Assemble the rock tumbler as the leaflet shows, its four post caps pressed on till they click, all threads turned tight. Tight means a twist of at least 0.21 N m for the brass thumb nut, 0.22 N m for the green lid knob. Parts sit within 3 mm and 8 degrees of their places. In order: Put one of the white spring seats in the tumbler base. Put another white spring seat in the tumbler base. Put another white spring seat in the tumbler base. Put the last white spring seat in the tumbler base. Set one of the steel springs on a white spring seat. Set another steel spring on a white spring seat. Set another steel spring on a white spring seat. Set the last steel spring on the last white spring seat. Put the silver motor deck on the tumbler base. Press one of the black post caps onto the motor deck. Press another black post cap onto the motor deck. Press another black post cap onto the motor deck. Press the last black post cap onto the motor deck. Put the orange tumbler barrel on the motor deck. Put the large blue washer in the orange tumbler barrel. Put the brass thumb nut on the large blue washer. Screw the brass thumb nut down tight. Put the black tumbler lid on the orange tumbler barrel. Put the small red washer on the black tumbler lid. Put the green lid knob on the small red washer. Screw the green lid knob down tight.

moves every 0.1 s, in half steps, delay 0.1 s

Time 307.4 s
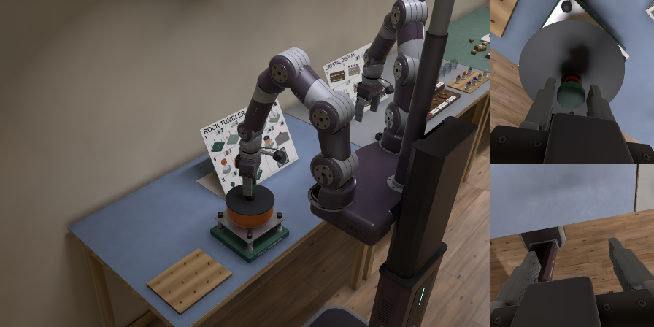C535 R611731664500600500570500571094e619620620 L501755578500600499519500598044e526635557

L502498496500386500500
L501498498500386500500
L501498498500386500500
L501500498500386500500
L501500498500386500500
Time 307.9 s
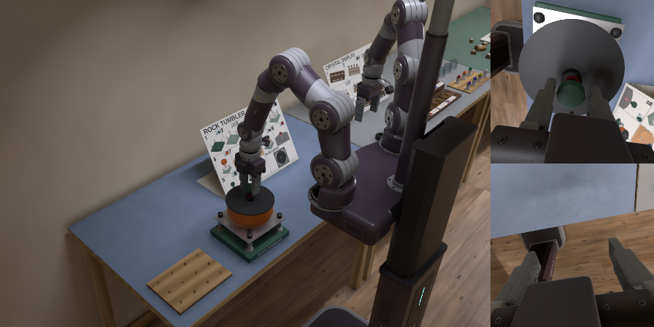C535 R611731664500600500570500571094e619620620 L501755578501600500418501557044e526635557

L501498498502396501500
L501498498502438501500
hold
hold
L501498498500500500484
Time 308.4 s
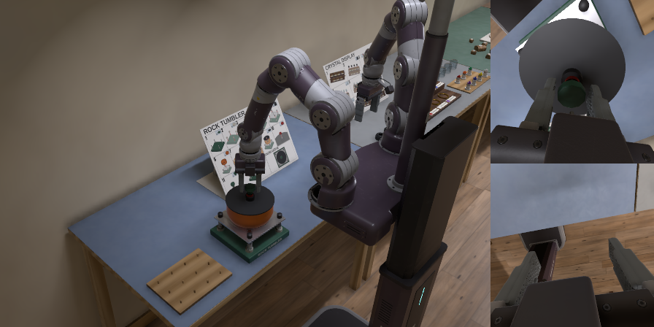C535 R611731664500600500570500571094e619620620 L501755578501600501400501501044e526635556

hold
hold
hold
L500500500500512500500
L500500500500552500500
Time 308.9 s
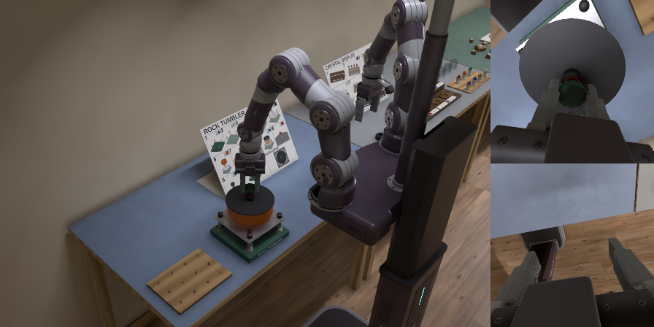C535 R611731664500600500570500571094e619620620 L501755578501600500400501504034e526635556

L501500498500592500490
L501500498500610500500
L500500500500612500500
L500500500500614500500
L498500499500614500500
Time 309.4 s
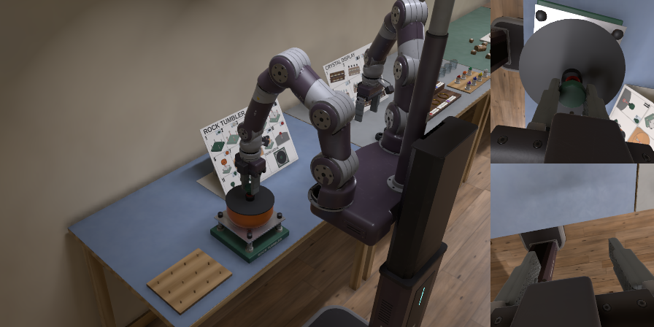C535 R611731664500600500570500571094e619620620 L501755578501600500436500577034e526635557

L498500499500614500500
L500500500500616500500
L500500500500616500500
L498500499500612500500
L500500500500612500500
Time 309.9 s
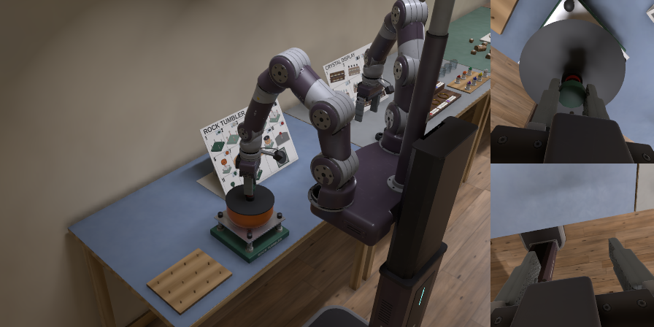C535 R611731664500600500570500571094e619620620 L501755578500600500535500594034e526635557

L500500500500616500500
L500500500500616500500
L500500500500614500500
L500500500500614500500
L500500500500612500500
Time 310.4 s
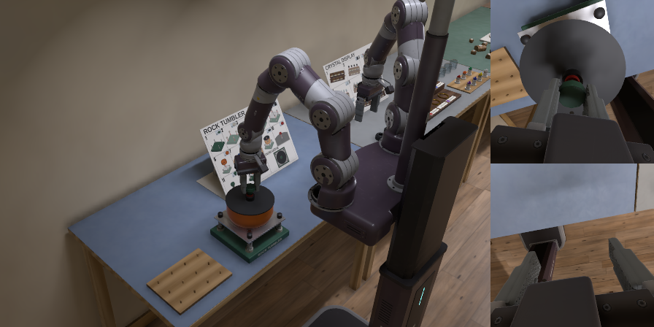C535 R611731664500600500570500571094e619620620 L501755578500600500599500517034e526635557

L500500500500614500500
L500500500500616500500
L500500500500614500500
L500500500500614500500
L500500500500614500500
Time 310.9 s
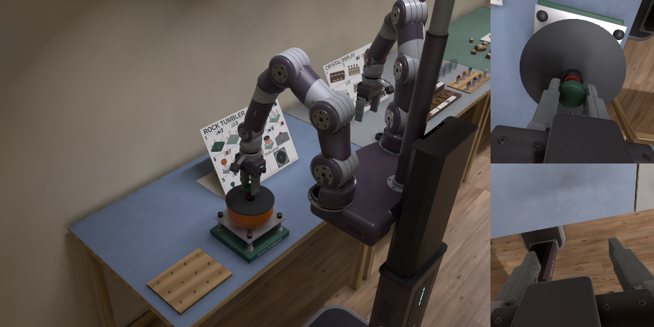C535 R611731664500600500570500571094e619620620 L501755578500600500564500423034e526635557

L500500500500612500500
L500500500500614500500
L500500500500604500500
L500500500500564500500
hold
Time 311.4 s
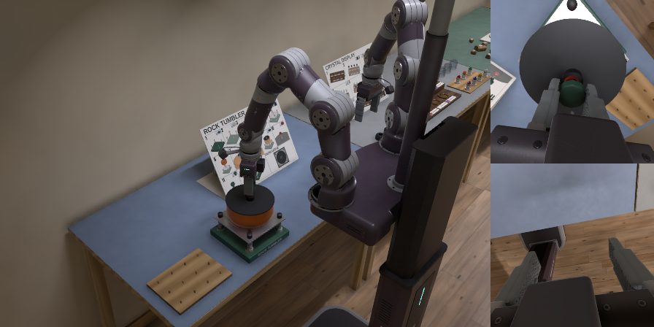C535 R611731664500600500570500571094e619620620 L501755578500600500472500404034e525635557

hold
L501500498500500500510
hold
hold
hold
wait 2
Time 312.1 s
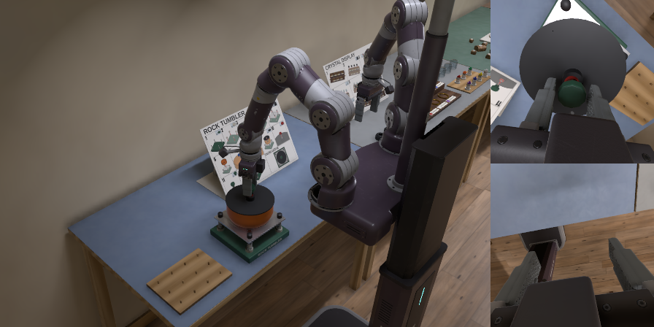C535 R611731664500600500570500571094e619620620 L501755578500600500468501405044e525635557

L501498498500498500500
L501498498500470500500
L501498498500426500500
L501500498500396500500
L501500498500386500500
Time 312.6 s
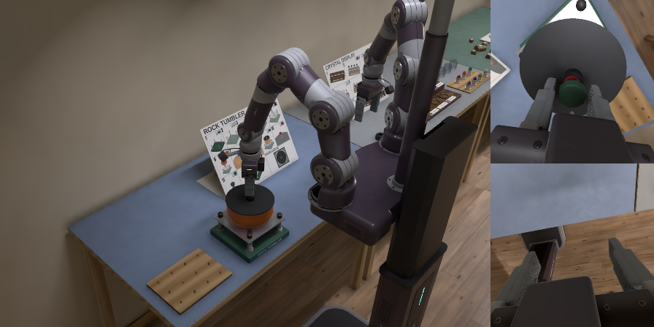C535 R611731664500600500570500571094e619620620 L501755578500600500503500400044e525635557

L501498498500386500500
L501498498500386500500
L501498498500386500500
L501500498500386500500
L501498498500386500500
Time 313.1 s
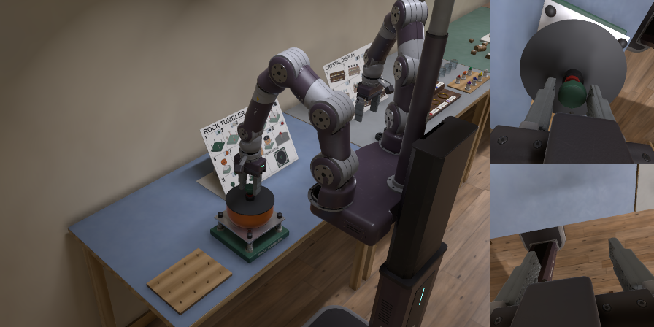C535 R611731664500600500570500571094e619620620 L501755578500600500592500462044e525635557

L501498498500386500500
L503498499500386500500
L503500499500384500500
L501500498500386500500
L501498498500386500500
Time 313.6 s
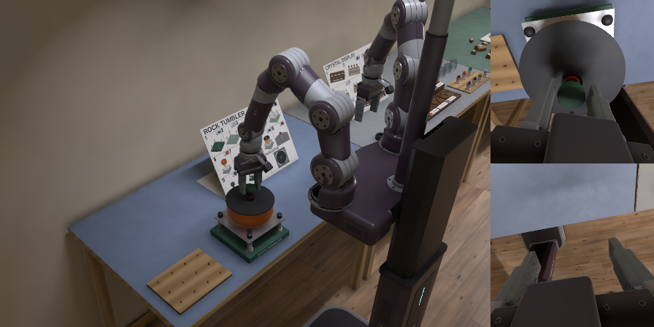C535 R611731664500600500570500571094e619620620 L501755578500600500579500561044e525635557

L501498498500386500500
L501498498500386500500
L501500498500386500500
L501500498502386501500
L501498498502388501500
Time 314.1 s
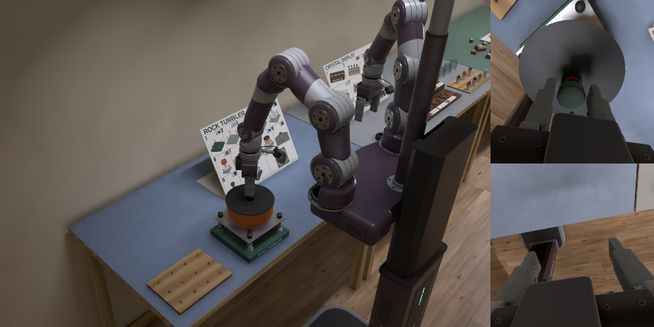C535 R611731664500600500570500571094e619620620 L501755578500600500497500600044e525635557

L501498498500386500500
L501498498500386500500
L501498498500386500500
L501498498500388500500
L501500498500388500500
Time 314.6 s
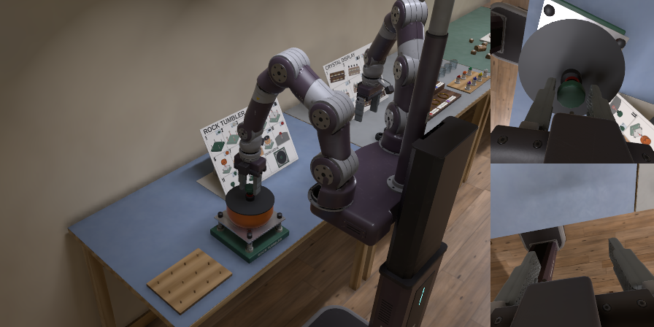C535 R611731664500600500570500571094e619620620 L501755578501600500408501538044e525635557

L501500498500414500500
L501498498500460500500
hold
L501498498501500503484
hold
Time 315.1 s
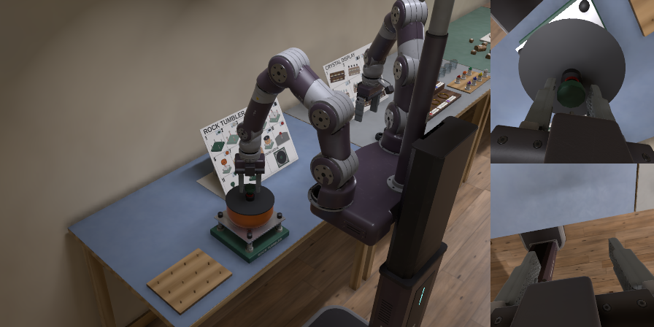C535 R611731664500600500570500571094e619620620 L501755578500600500400500500042e525635557

L501500498500500500500
hold
hold
L501500498500530500500
L501500498500574500490
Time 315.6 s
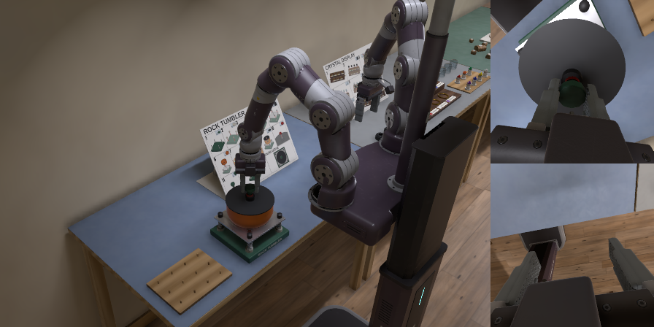C535 R611731664500600500570500571094e619620620 L501755578500600500400500508034e525635557

L501500498500604500500
L500500500500612500500
L500500500500614500500
L500500500500614500500
L500500500500614500500
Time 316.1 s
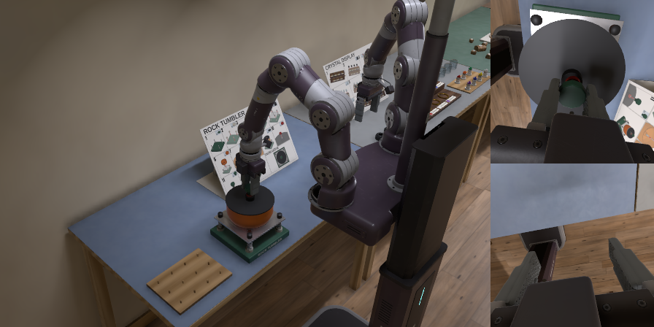C535 R611731664500600500570500571094e619620620 L501755578500600500444500583034e525635557

L500500500500614500500
L500500500500614500500
L500500500500614500500
L500500500500616500500
L500500500500614500500
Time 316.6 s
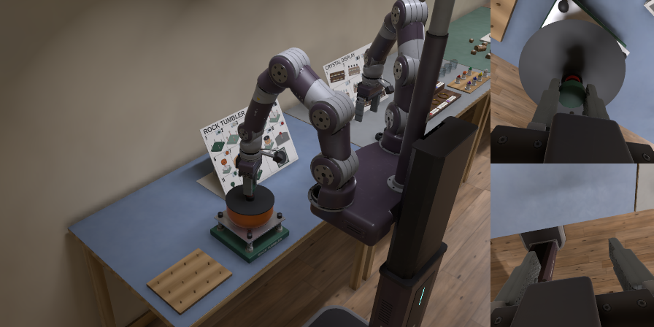C535 R611731664500600500570500571094e619620620 L501755578500600500544500590034e525635557

L500500500500612500500
L500500500500612500500
L500500500500614500500
L500500500500614500500
L500500500500614500500
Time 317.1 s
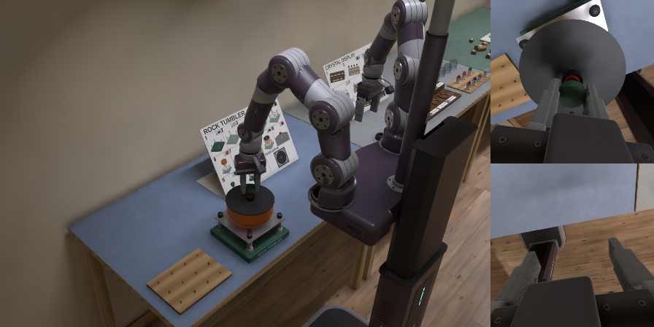C535 R611731664500600500570500571094e619620620 L501755578500600500600500497034e525635557

L500500500500614500500
L500500500500614500500
L500500500500614500500
L500500500500614500500
L500500500500612500500
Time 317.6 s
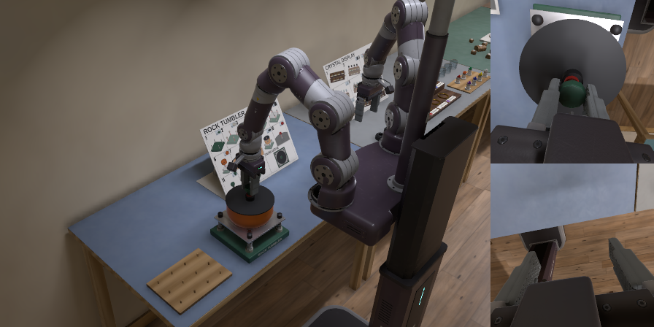C535 R611731664500600500570500571094e619620620 L501755578500600500547500412034e525635557

L500500500500614500500
L500500500500614500500
L500500500500586500500
L500500500500540500500
L500500500500510500500
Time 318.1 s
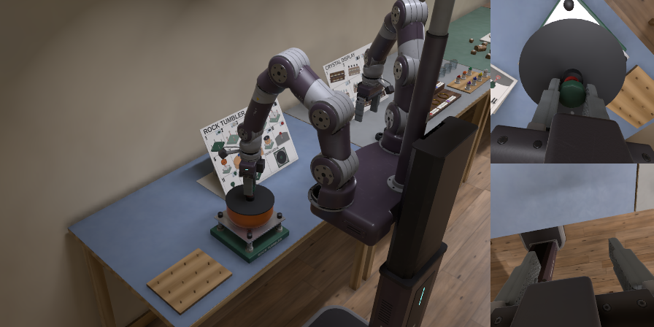C535 R611731664500600500570500571094e619620620 L501755578500600500469500405034e525635557

hold
L500500500500500500510
hold
hold
L502498496500470500500
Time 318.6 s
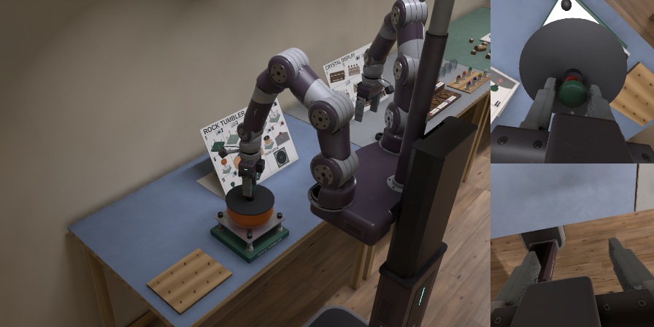C535 R611731664500600500570500571094e619620620 L501755578500600500469500405044e525636557

L502498496500426500500
L501498498500396500500
L501500498500386500500
L501500498500386500500
L501498498500386500500
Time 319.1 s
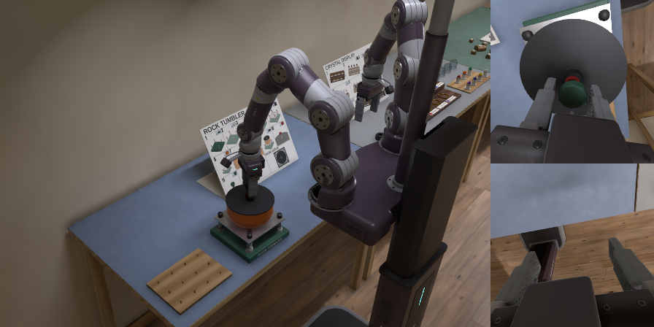C535 R611731664500600500570500571094e619620620 L501755578501600500544500410044e525636557

L501498498500386500500
L501498498500386500500
L503500499500386500500
L503500499500386500500
L501498498500388500500
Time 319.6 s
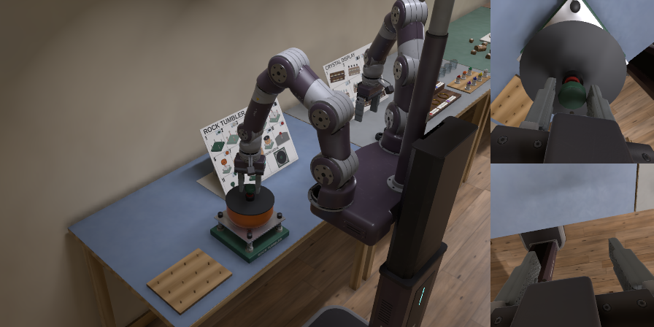C535 R611731664500600500570500571094e619620620 L501755578500600500600500503044e525636557

L501498498500386500500
L501498498500386500500
L501500498500386500500
L501498498500386500500
L501498498500386500500
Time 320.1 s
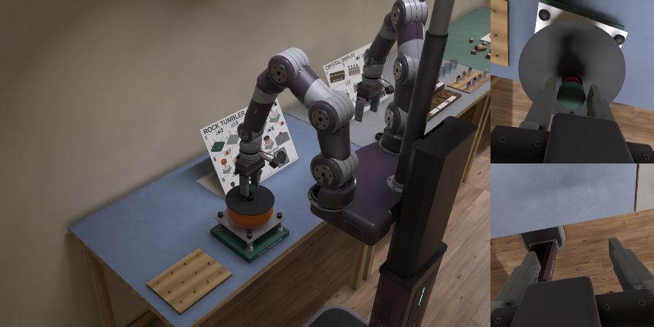C535 R611731664500600500570500571094e619620620 L501755578500600500556500583044e525635557

L501498498500386500500
L501500498500386500500
L501500498500386500500
L501498498500386500500
L501498498500386500500
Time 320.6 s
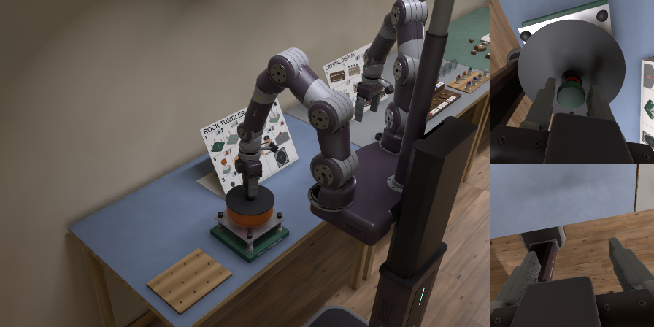C535 R611731664500600500570500571094e619620620 L501756578501600500456501590044e525636557

L501498498502386501500
L501498498502386501500
L501498498500386500500
L501500498500414500500
L501500498500462500500
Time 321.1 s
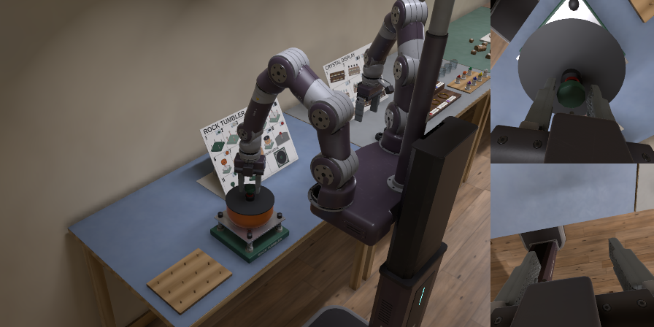C535 R611731664500600500570500571094e619620620 L501755578501600500400501509044e525635557

hold
L501498498500500500484
hold
hold
hold
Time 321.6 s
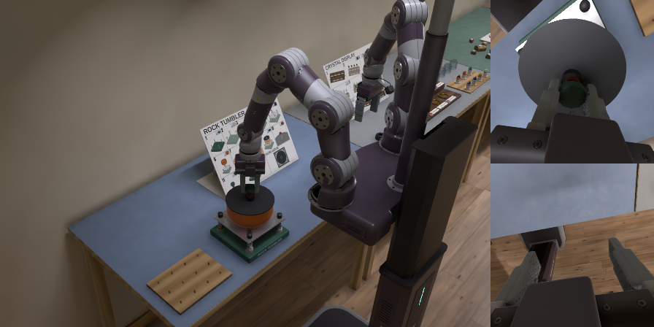C535 R611731664500600500570500571094e619620620 L501755578501600500400501500034e525636557

hold
L501498498500528500500
L501498498500572500490
L501498498500602500500
L500498500500610500500
L500498500500614500500
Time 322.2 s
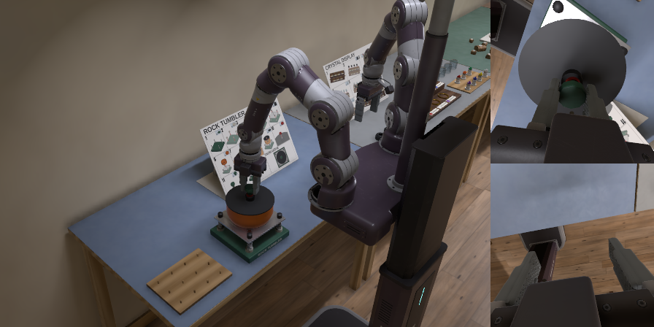C535 R611731664500600500570500571094e619620620 L501756578501600500420501560034e525636557

L500498500502612501500
L500498500502612501500
L498498499500612500500
L498498499500612500500
L500498500500612500500
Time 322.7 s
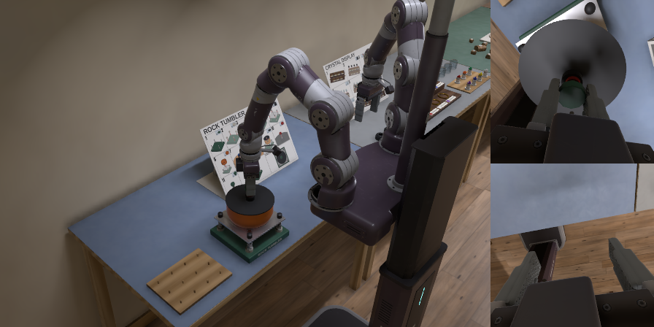C535 R611731664500600500570500571094e619620620 L501756578500600500512500599034e525636557

L500498500500610500500
L500498500501612498500
L500498500501612498500
L500498500500612500500
L500498500500612500500
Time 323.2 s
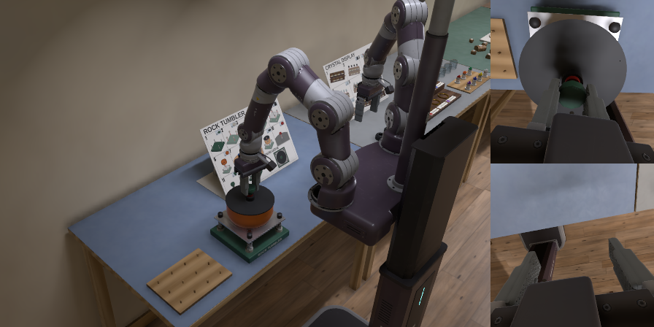C535 R611731664500600500570500571094e619620620 L501756578500600500591500542034e525636557

L500498500501612498500
L500498500501612498500
L500498500501614498500
L500498500501612498500
L500498500501612498500
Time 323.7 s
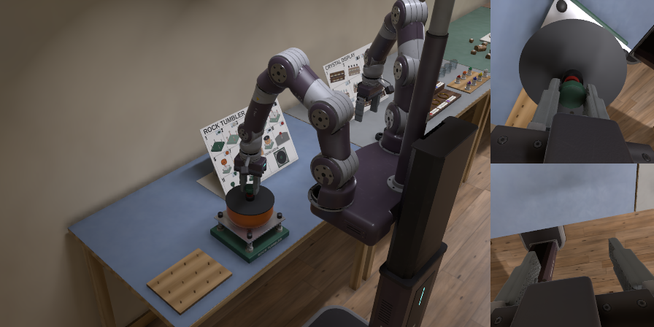C535 R611731664500600500570500571094e619620620 L501756578500600500582500443034e525636557

L500498500501612498500
L502498501500612500500
L502498501500612500500
L500500500500610500500
L500498500500584500500
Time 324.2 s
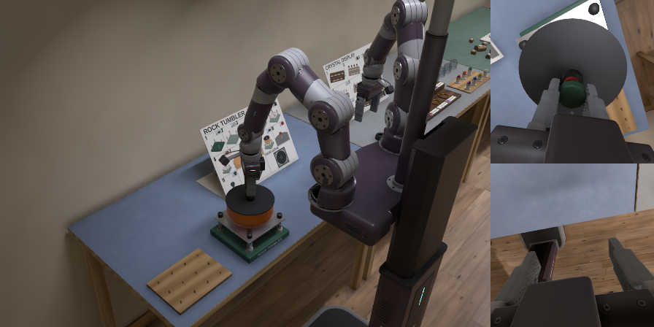C535 R611731664500600500570500571094e619620620 L501756578500600501494501400034e525636557

L500498500500540500500
hold
hold
L501498498500498500510
hold
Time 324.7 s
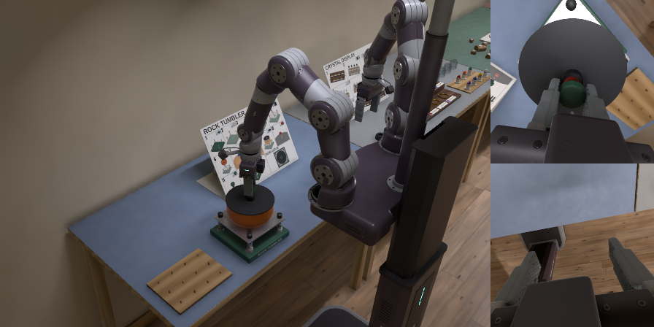C535 R611731664500600500570500571094e619620620 L501756578500600501477501403044e525636557

hold
L501500498498474499500
L501500498500434500500
L501500498500406500500
L501498498500398500500
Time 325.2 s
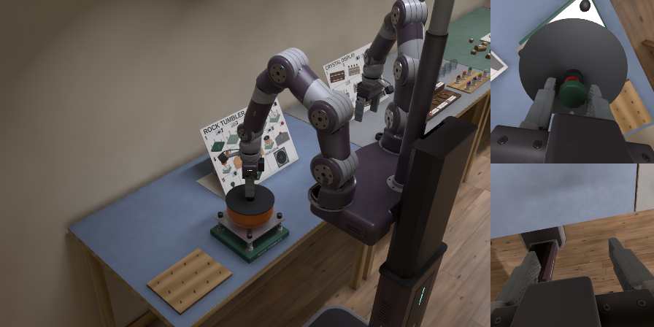C535 R611731664500600500570500571094e619620620 L501756578500600500508500400044e525636557

L501498498500398500500
L503498499500398500500
L501498498500396500500
L501498498500398500500
L501500498500398500500
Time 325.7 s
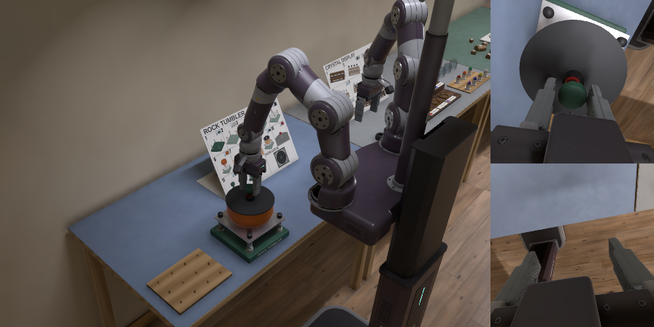C535 R611731664500600500570500571094e619620620 L501756578500600500585500448044e525636557

L501500498500398500500
L501498498500424500500
L501498498500464500500
hold
L501498498500500500478
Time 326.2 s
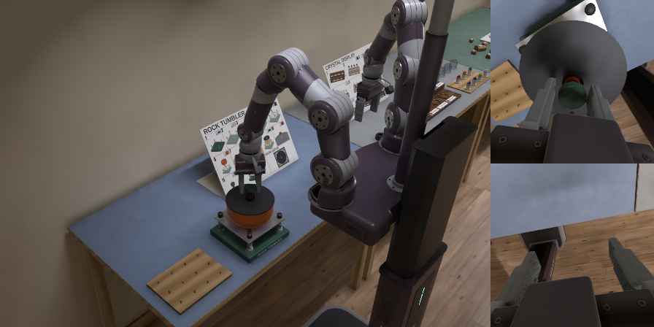C535 R611731664500600500570500571094e619620620 L501756578500600500600500509044e525636557

hold
hold
hold
hold
L501500498500522500500
L501500498500554500500
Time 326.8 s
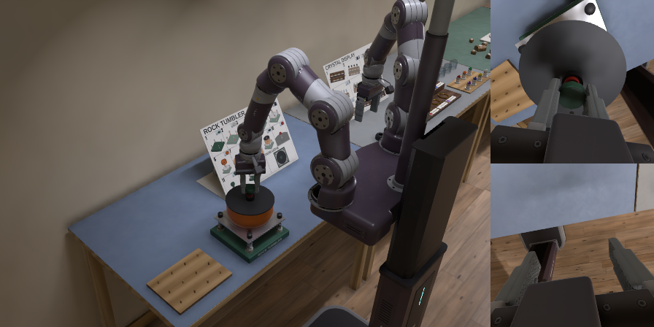C535 R611731664500600500570500571094e619620620 L501756578500600500600500502034e525636557

L501500498500574500500
L501500498500582500500
L501500498500570500500
L500498500500554500500
L500498500500542500500
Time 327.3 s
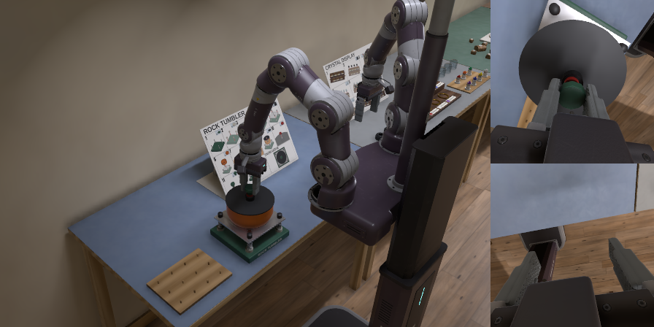C535 R611731664500600500570500571094e619620620 L501756578500600500582500443034e525636557

L500498500500538500500
L500498500500530500500
L498498499500522500500
L501498498500494500500
hold
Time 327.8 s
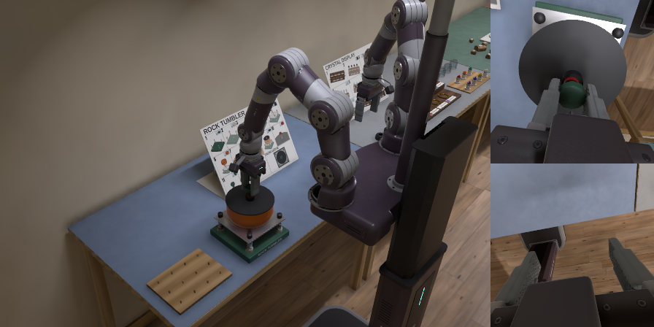C535 R611731664500600500570500571094e619620620 L501756578500600500570500429034e525636557

hold
hold
hold
L500498500500508500500
L500498500500518500500
L500498500500516500500
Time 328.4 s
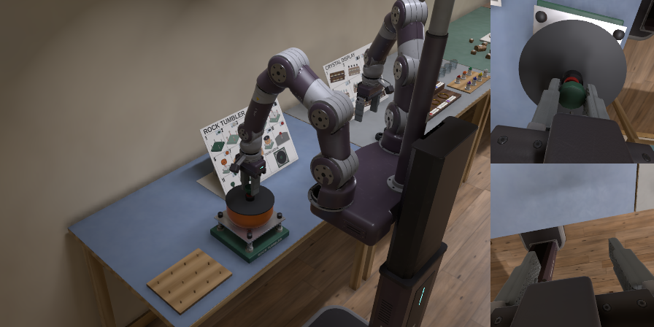C535 R611731664500600500570500571094e619620620 L501756578500600500570500428034e525636557

hold
hold
L501498498500502500513
hold
hold
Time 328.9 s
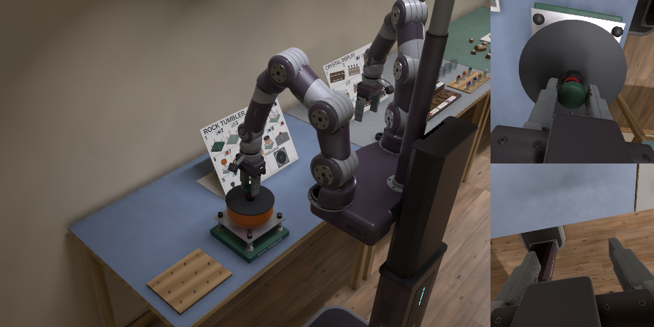C535 R611731664500600500570500571094e619620620 L501756578500600500566500425047e525635557

L501500498
L501498498
L501488498
L501476498
L500458496
L498444490
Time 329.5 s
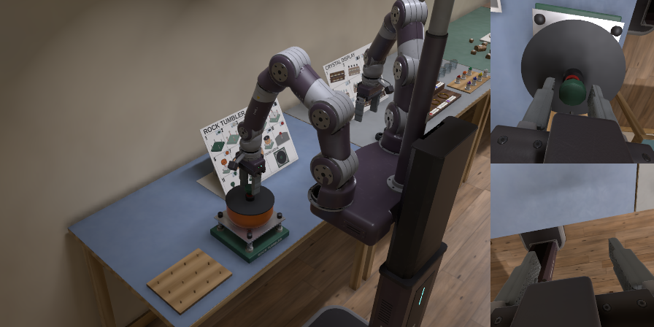C535 R611731664500600500570500571094e619620620 L501752578500600500566500425047e528633555

L485446480
L470460464
L451474449
L439484437
L432486427
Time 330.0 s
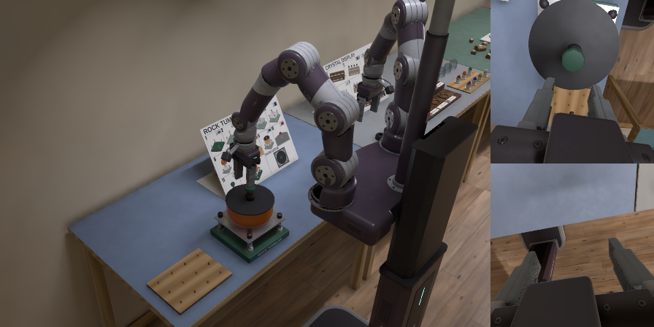C535 R611731664500600500570500571094e619620620 L493741570500600501566500424047e528628546

L432486427
L439488432
L447490443
L462492458
L478496472
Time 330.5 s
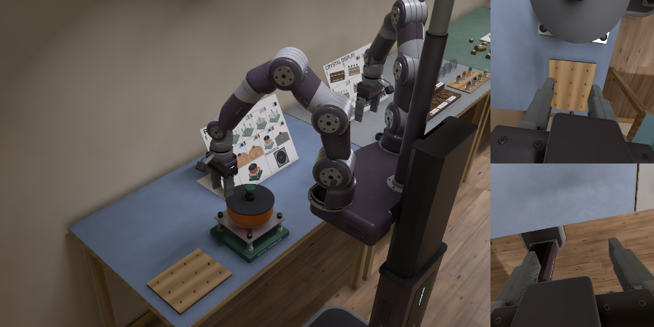C535 R611731664500600500570500571094e619620620 L477738553501600501566500425047e522629539

L489498486
hold
hold
hold
hold
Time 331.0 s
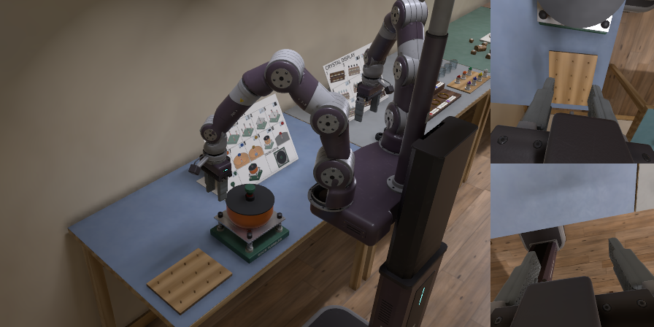C535 R611731664500600500570500571094e619620620 L475738551500600500566500424047e521629539

hold
hold
hold
hold
hold
